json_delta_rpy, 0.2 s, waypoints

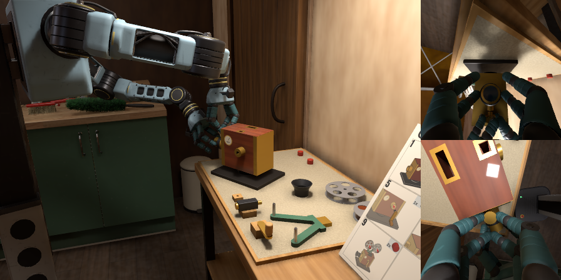R 505 -116 144, -3 -17 -98, -99 13 0, 15, tips 18 -16 131, 19 15 131, -19 5 128, -19 -5 128. L 494 -88 85, 18 -75 -64, 97 23 0, 36, tips 19 26 131, 19 -26 131, -19 -26 131, -19 27 131. Base. Camera -81 -1028 456, 48 82 -31, 85 -52 -5

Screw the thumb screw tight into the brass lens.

{"right": {"position": {"x": -5.2, "y": -0.2, "z": 0.3}, "rotation": {"roll": 0.0, "pitch": 0.1, "yaw": 11.0}, "grip": 0.00, "thumb": {"thumb_x": 1.0, "thumb_y": 11.0, "thumb_z": -3.5}, "index": {"index_x": -1.0, "index_y": -11.5, "index_z": -4.5}, "middle": {"middle_x": 0.0, "middle_y": -4.0, "middle_z": -1.5}, "ring": {"ring_x": 0.0, "ring_y": 3.5, "ring_z": -1.5}}, "left": {"position": {"x": -0.2, "y": 0.0, "z": 0.2}, "thumb": {"thumb_x": 0.0, "thumb_y": -0.1, "thumb_z": 0.2}, "index": {"index_x": 0.0, "index_y": -0.4, "index_z": 0.1}, "middle": {"middle_x": 0.0, "middle_y": 1.0, "middle_z": 0.3}, "ring": {"ring_x": 0.0, "ring_y": 0.4, "ring_z": -0.1}}, "base": {"forward": 0.1, "left": -0.2, "turn_left": 0.0}}
